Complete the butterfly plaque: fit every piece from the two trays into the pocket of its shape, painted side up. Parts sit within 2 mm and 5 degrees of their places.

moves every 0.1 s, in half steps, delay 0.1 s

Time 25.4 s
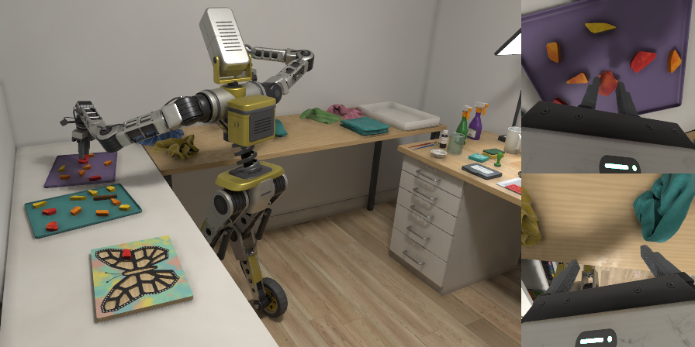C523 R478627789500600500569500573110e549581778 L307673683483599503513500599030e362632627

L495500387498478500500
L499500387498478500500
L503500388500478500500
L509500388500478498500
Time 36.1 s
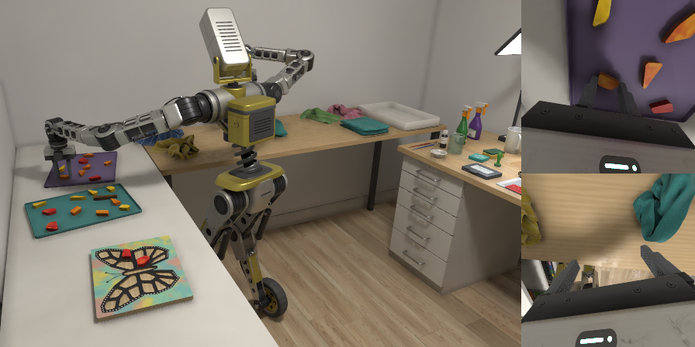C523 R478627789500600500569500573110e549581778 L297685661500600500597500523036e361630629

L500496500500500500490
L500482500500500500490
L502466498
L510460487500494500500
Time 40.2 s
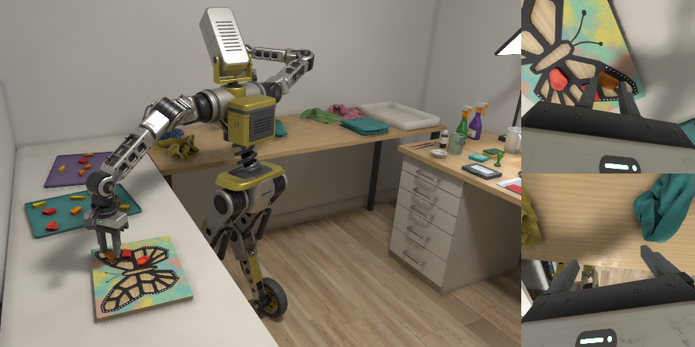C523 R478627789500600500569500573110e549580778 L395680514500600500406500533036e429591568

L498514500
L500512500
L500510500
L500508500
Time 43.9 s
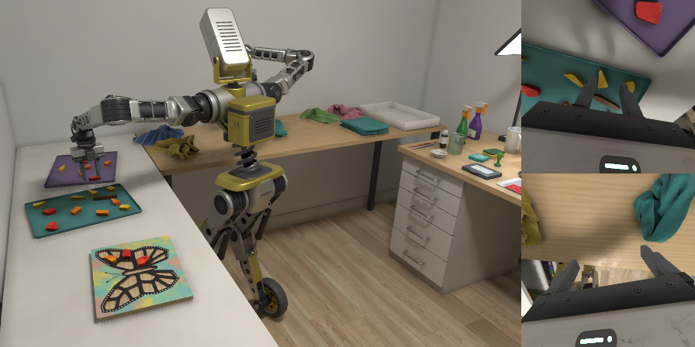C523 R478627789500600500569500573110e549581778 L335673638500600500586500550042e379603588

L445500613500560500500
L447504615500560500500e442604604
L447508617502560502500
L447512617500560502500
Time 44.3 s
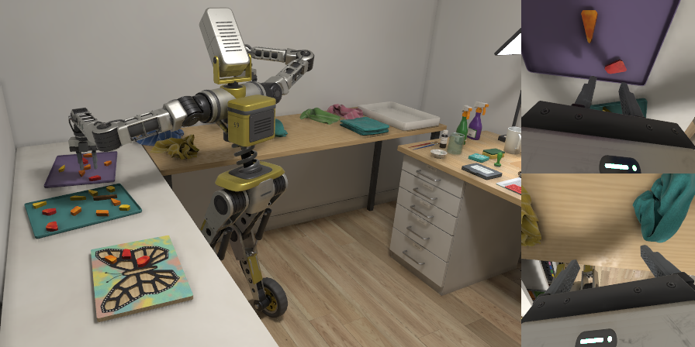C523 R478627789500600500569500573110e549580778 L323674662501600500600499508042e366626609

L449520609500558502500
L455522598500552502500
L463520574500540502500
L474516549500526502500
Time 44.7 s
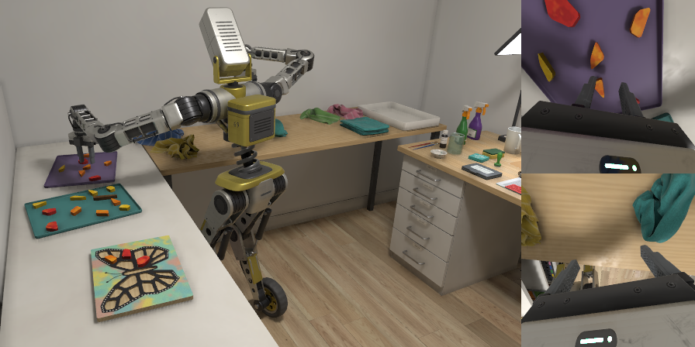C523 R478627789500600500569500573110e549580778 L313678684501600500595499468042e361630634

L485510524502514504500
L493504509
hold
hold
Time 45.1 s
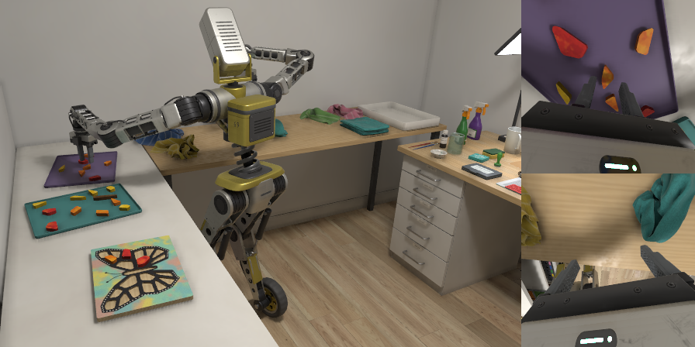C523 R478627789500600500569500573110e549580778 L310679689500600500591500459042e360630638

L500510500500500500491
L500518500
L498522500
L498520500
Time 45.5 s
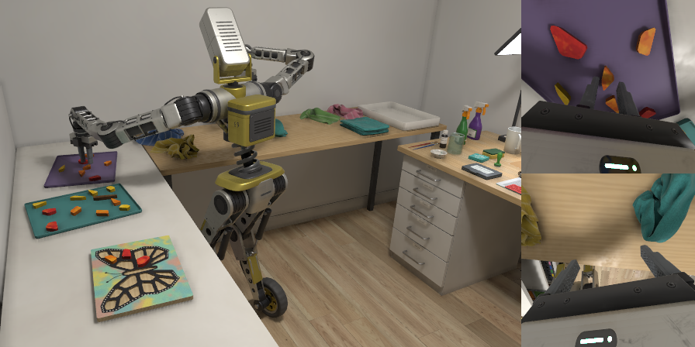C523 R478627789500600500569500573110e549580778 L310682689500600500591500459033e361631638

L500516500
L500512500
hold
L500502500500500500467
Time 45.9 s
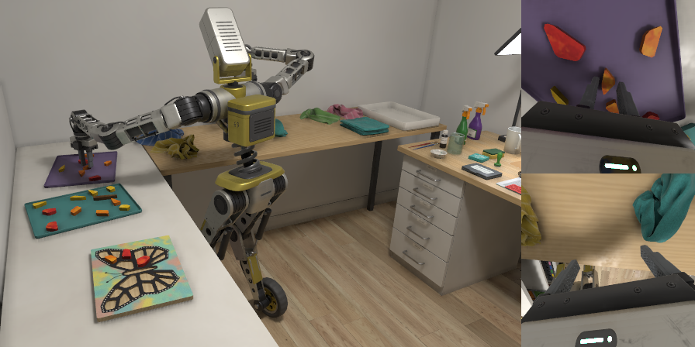C523 R478627789500600500569500573110e549580778 L310685689500600500591500459033e361632638

hold
hold
hold
L500498500
L500482500
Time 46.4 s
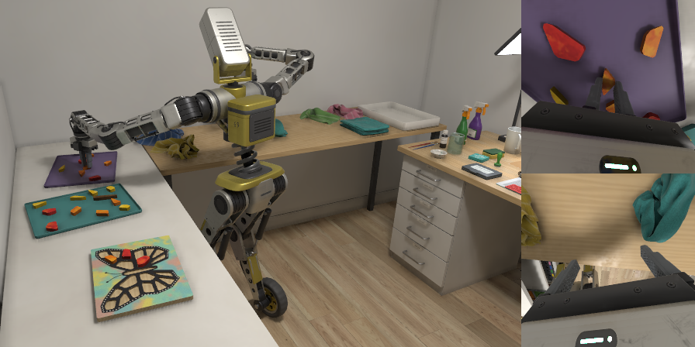C523 R478627789500600500569500573110e549580778 L310685689500600500591500459022e361632638

L502466498500498500500
L508460487500496500500
L516464470500494500500
L527470443500490498500
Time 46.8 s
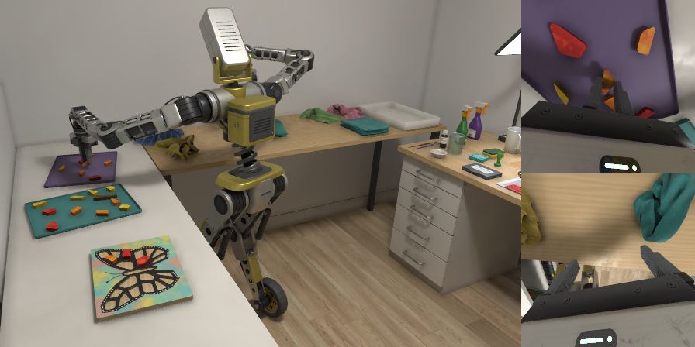C523 R478627789500600500569500573110e549580778 L311678687499600500592501461022e361630634

L539476422500486498500
L549484405500484498500e523476386
L554492395500482498500
L555498389500480498500
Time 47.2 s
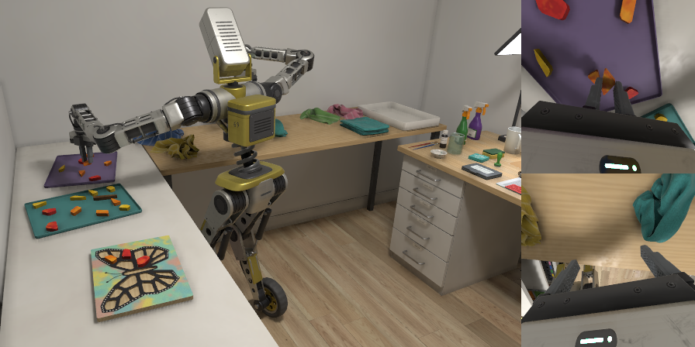C523 R478627789500600500569500573110e549581778 L320674670499600500596501471022e366625610

L555500389500480498500
L557500390500480498500
L557500392500480498500
L555500391500480498500e569374439
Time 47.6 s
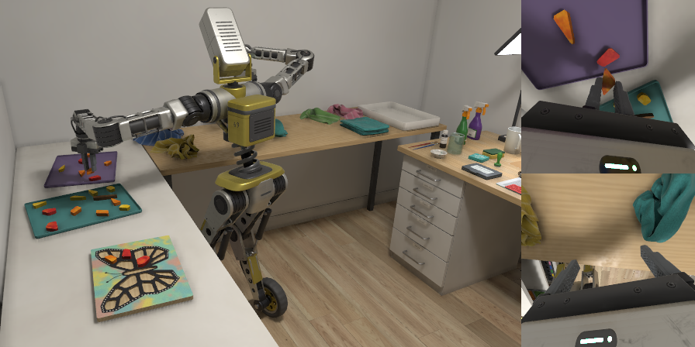C523 R478627789500600500569500573110e549581778 L332674646499600500599501485022e379604588

L555500389500480498500
L555498389500480500500
L555500391498480500500
L555500391500480498500
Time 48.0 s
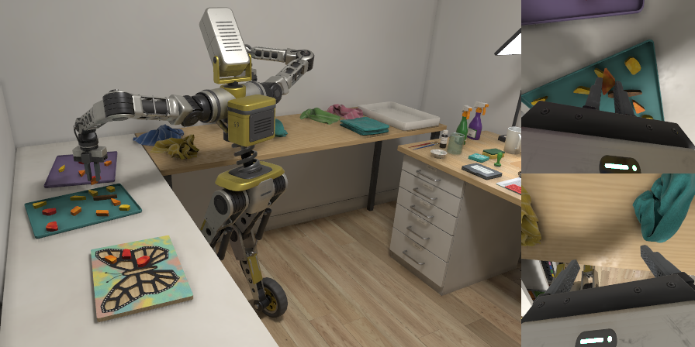C523 R478627789500600500569500573110e549580778 L344674622499600500600501500022e395582581

L555500391500480498500
L555500391500480500500
L553500391498480500500
L553500391498480500500
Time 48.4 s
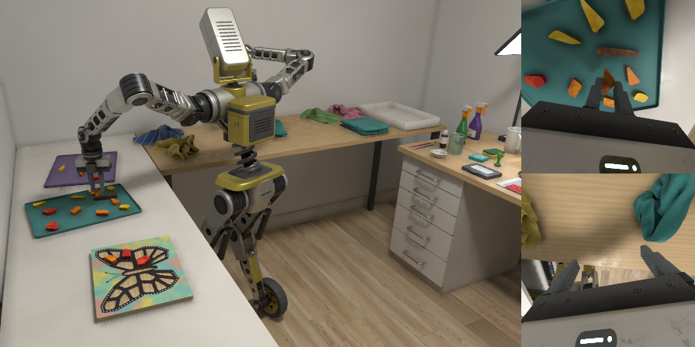C523 R478627789500600500569500573110e549580778 L356674599500600500599500516022e410572579

L555500391500482500500
L555498391500482500500
L555500391498480500500
L555500391498480498500
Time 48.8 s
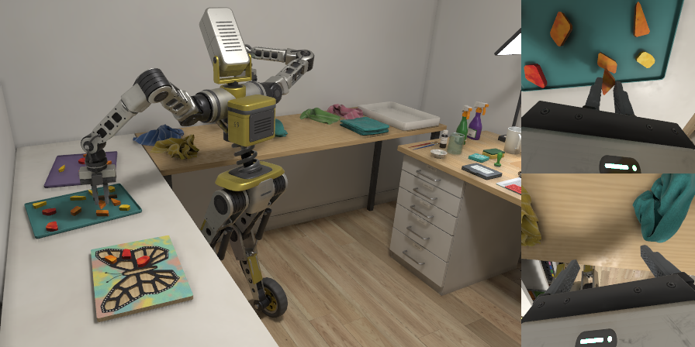C523 R478627789500600500569500573110e549580778 L369673575499600500595500530022e425571576

L553500391500480498500
L553502391500480500500
L555504391498480500500
L555508391498482500500
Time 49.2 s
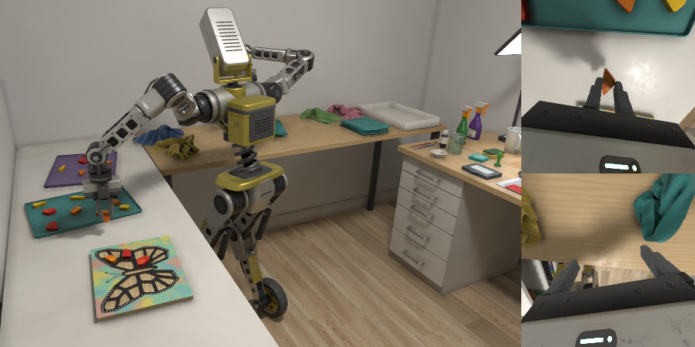C523 R478627789500600500569500573110e549581778 L381674551500600501590500544022e435576573

L552514395500482500500e507528489
L549518403500482500500e495528489
L542518416498484500500
L529514441498490500500
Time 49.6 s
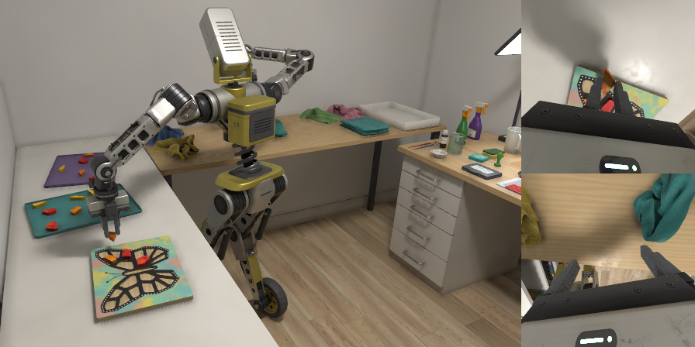C523 R478627789500600500569500573110e549581778 L392677529500600501583500556022e436584570

L516510466498494500500
L506506485
L502502496
hold
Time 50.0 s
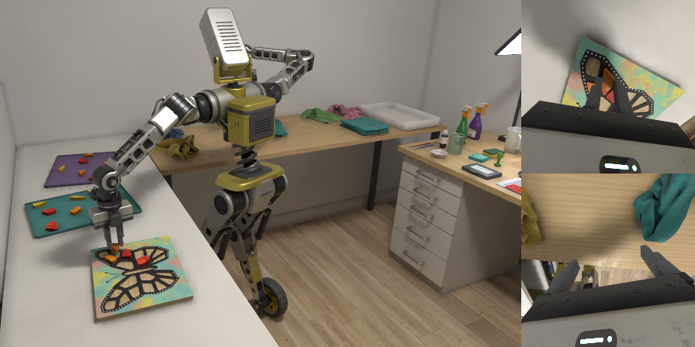C523 R478627789500600500569500573110e549581778 L395679523500600500581500559022e437587570

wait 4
L498500500
hold
hold
hold
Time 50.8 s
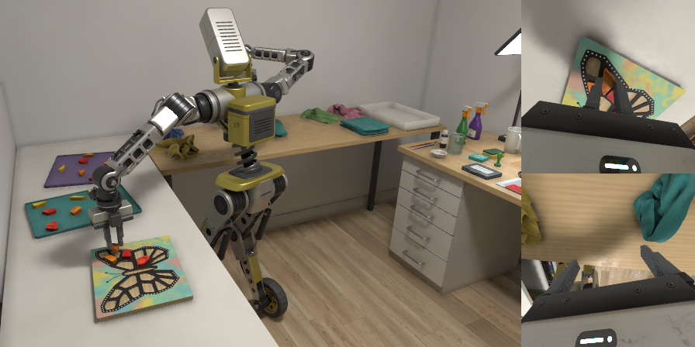C523 R478627789500600500569500573110e549581778 L395679523500600500581500559022e436587570

L502504500
L502508498
L502510498
L500512498
L500510500
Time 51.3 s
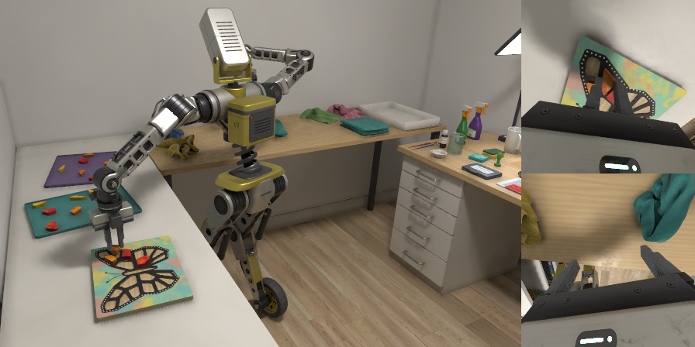C523 R478627789500600500569500573110e549581778 L396681523500600500581500559022e436589569

L500508500
L500506500
L500504500
hold
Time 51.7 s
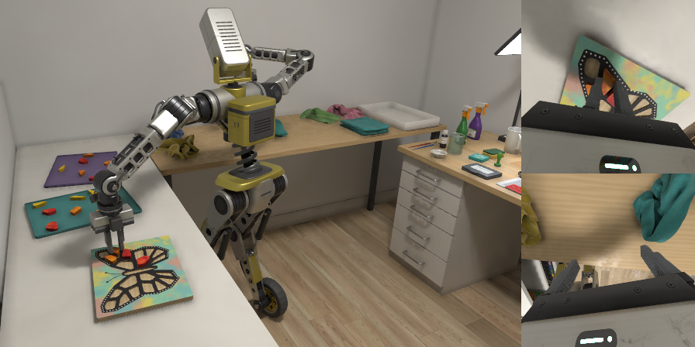C523 R478627789500600500569500573110e549581778 L396682522500600500581500559022e436590569

hold
hold
L500500500500500500514
L500500500500500500503
L500492500
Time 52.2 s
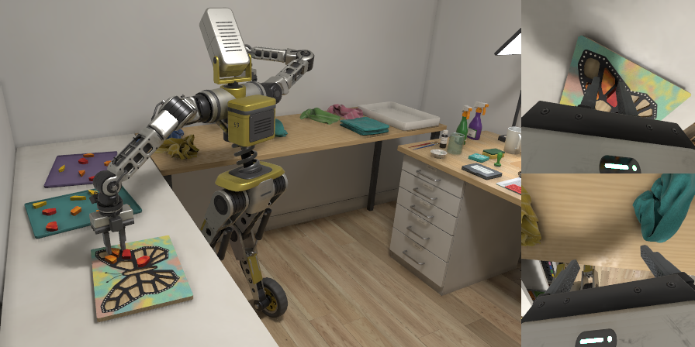C523 R478627789500600500569500573110e549581778 L396682523500600500581500559025e436590569

L500480500
L493472505
L478472516
L454474531502500500530
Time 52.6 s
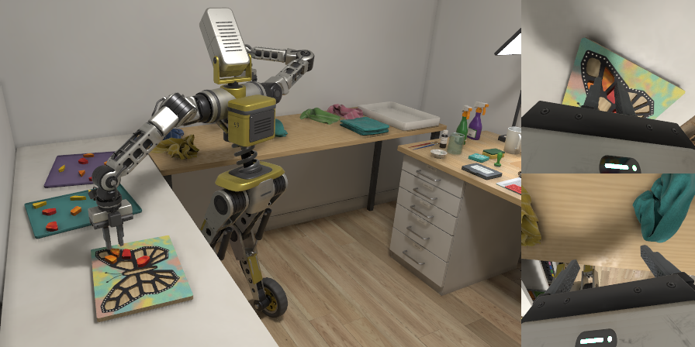C523 R478627789500600500569500573110e549581778 L394677524500600500581500559025e436586570

L428478550502498500500e459472507
L408484566502498500500e445472510
L399492575502498500500e438480511
L396496581502498502500e436488511
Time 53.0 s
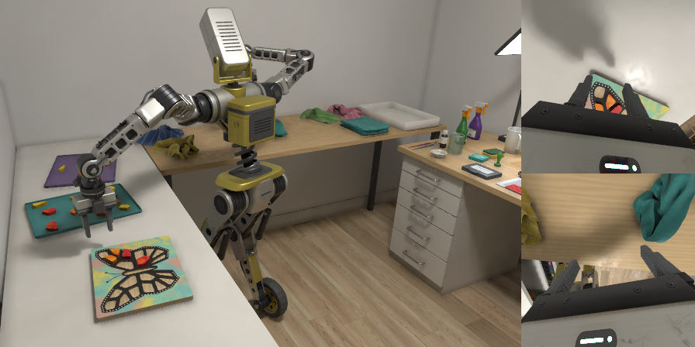C523 R478627789500600500569500573110e549581778 L375674537499600501580500560055e425581572

L398498583504498502500e436494511
L402500585504498502500
L406500586502498502500
L412500587502498502500
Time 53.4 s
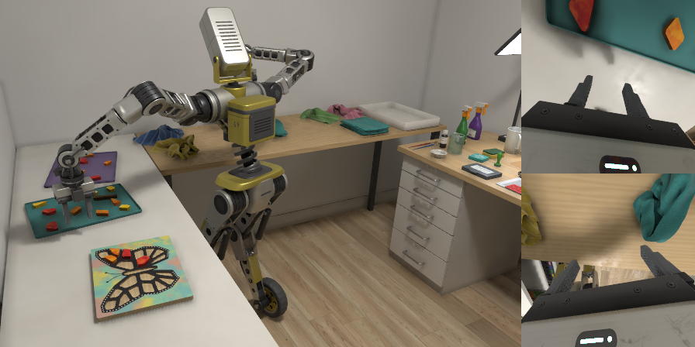C523 R478627789500600500569500573110e549580778 L353673555498600503579500561055e412580575

L415500589502498502500
L417500589504498502500
L421500590
L425500590502498502500
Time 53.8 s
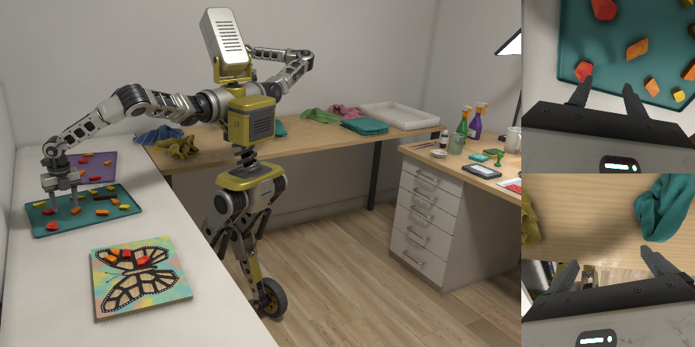C523 R478627789500600500569500573110e549580778 L335673575497600504578500562055e399584578

L431500595502498502500
L435500595502498502500
L437500595502498502500
L441500596504498502500
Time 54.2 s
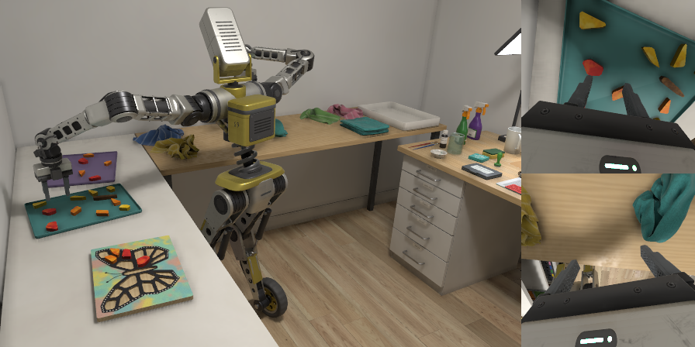C523 R478627789500600500569500573110e549580778 L320673596496600505577500564055e388591582

L447500597504498502500
L451500599502498502500
L452500601502498502500
L456500602502498502500
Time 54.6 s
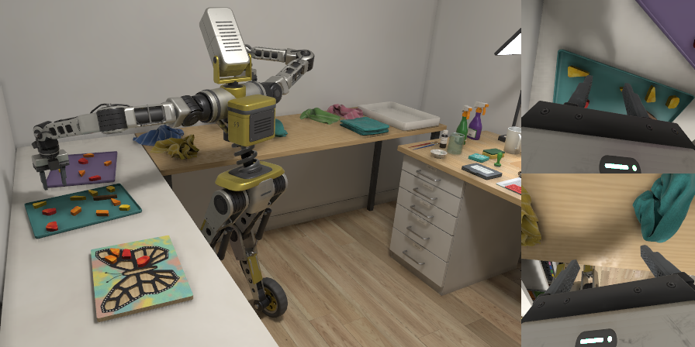C523 R478627789500600500569500573110e549580778 L309673617495600507576499565055e378605589

L462500602502498502500
L466500605502498504500
L468500607502498504500
L472500607502498502500
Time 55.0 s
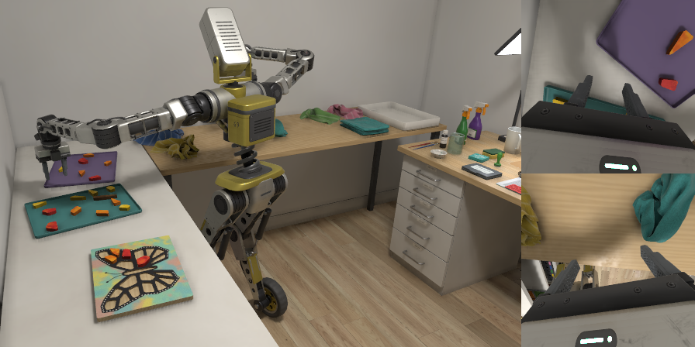C523 R478627789500600500569500573110e549580778 L301673640493599508575500566055e369620602

L478500608504498502500
L482500609
L486500609502498502500
L489500614502498502500
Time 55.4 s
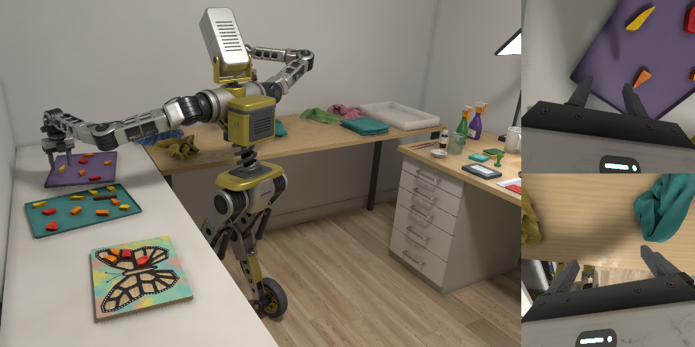C523 R478627789500600500569500573110e549580778 L296673664492599510574499568055e362626620

L493502614502498502500
L497506614502498502500
L501512615502498504500
L504518609502498504500
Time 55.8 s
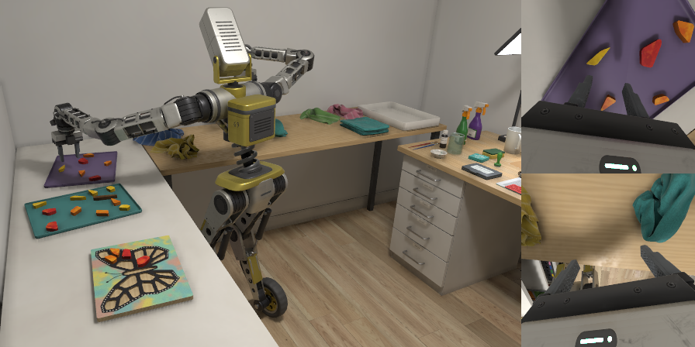C523 R478627789500600500569500573110e549580778 L295675689490599511573500569055e359627641

L507520597502498502500
L507518577502498502500
L504514551
L501510526
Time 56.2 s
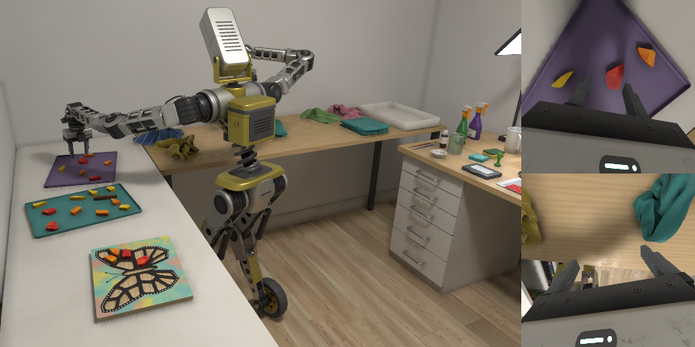C523 R478627789500600500569500573110e549580778 L297679706488599512572500570055e361626656

L501504510502500500500
hold
hold
hold
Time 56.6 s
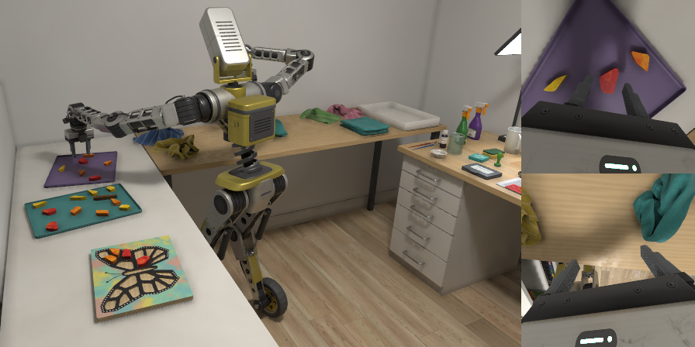C523 R478627789500600500569500573110e549580778 L297679707488599512572500570055e361626657

L500508500500500500490
L500516498
L500520500
L500522500
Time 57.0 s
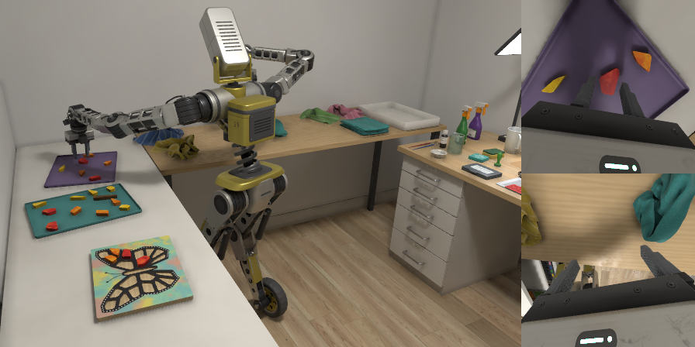C523 R478627789500600500569500573110e549580778 L297682707488599512572500570045e361627657

L500518500
L500512498
hold
L500502500500500500460
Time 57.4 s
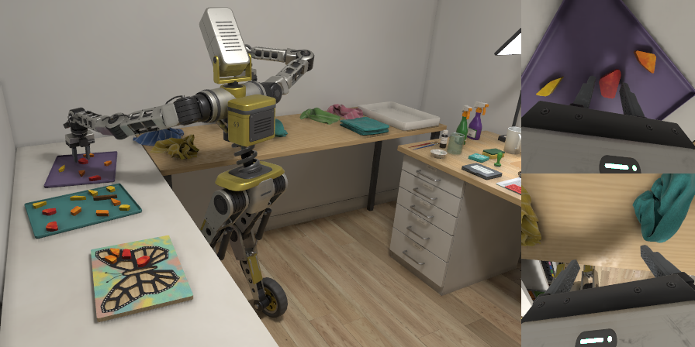C523 R478627789500600500569500573110e549580778 L297685707488599512572500570045e362628658

L500500502500500500460
L500500500500500500467
hold
L500496500
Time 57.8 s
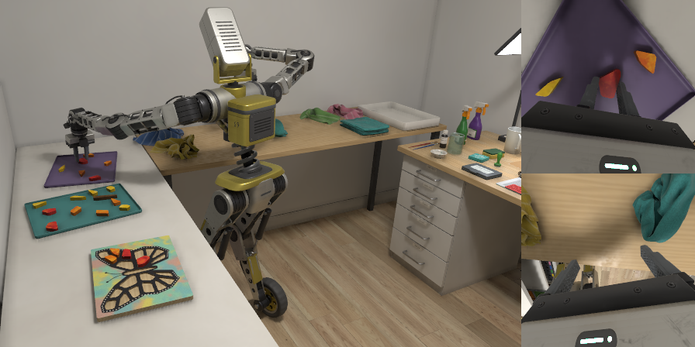C523 R478627789500600500569500573110e549580778 L297684707488598513572500570009e362628658

L500492500
L500470500500498500500
L500474496
hold
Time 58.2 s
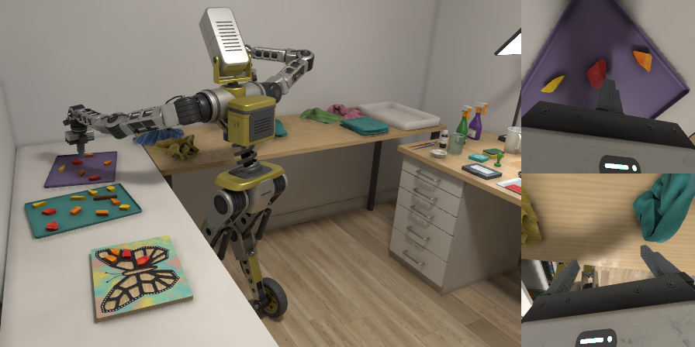C523 R478627789500600500569500573110e549580778 L297680706488599512571500570000e361627656

hold
hold
L500490500
L498480500
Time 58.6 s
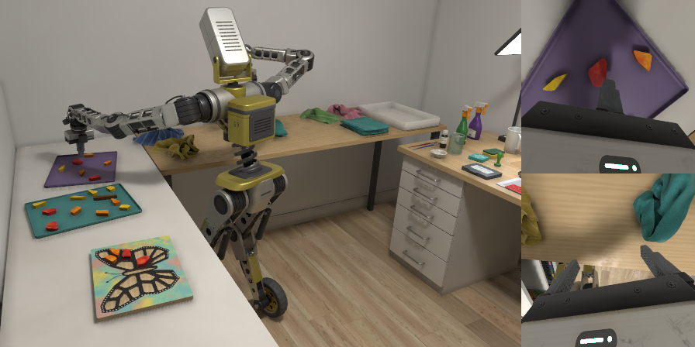C523 R478627789500600500569500573110e549580778 L297680706488599512571500570000e361627656

L494480499502496502500
L486490496505490507540
L476500495509482509540
L468508494511476511540
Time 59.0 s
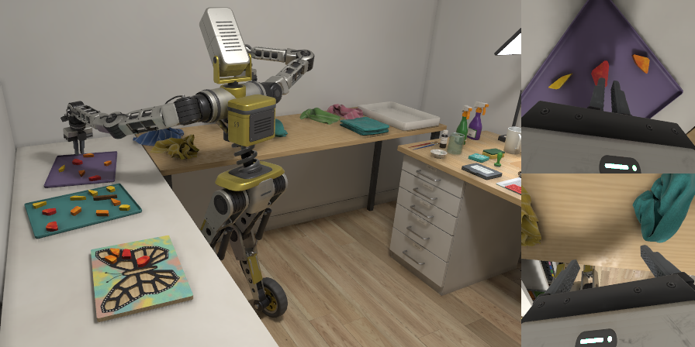C523 R478627789500600500569500573110e549580778 L294677706483597515566500576040e361627654

L474510495509480511515
L484510496505488509500
L492504499
hold
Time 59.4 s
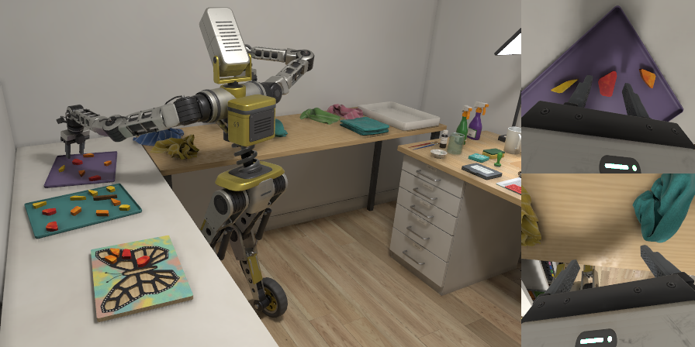C523 R478627789500600500569500573110e549580778 L290679705476596517557500582055e361629652

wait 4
L500502498
hold
hold
hold
